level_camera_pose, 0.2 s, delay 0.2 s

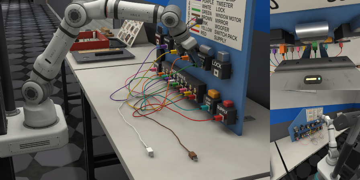R 247 375 1351, 50 85 15, 29 -1 -96, 30. Base. Camera 604, 0 34 94, 100 1 0
R562594588550585515529499404030 B500500500

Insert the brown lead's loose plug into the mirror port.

R556587578552585504507500400030
